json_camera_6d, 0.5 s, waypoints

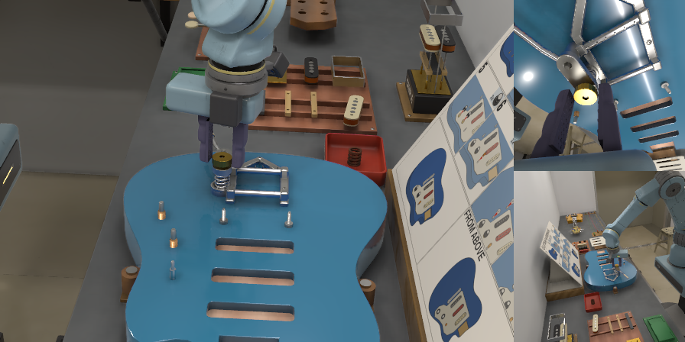R -27 -18 1002, -4 86 50, 95 19 -24, 28. Base. Camera 583, 4 -86 -50
{"arm": {"position": [-0.027, -0.018, 1.002], "rotation": [0.302, -0.467, 0.831, 0.952, 0.188, -0.240], "gripper": 0.028}, "base": [0.000, 0.000, 0.000]}

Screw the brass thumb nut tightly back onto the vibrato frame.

{"arm": {"position": [-0.031, -0.026, 1.014], "rotation": [-0.739, -0.366, 0.566, 0.672, -0.343, 0.656], "gripper": 0.028}, "base": [0.000, -0.001, 0.000]}
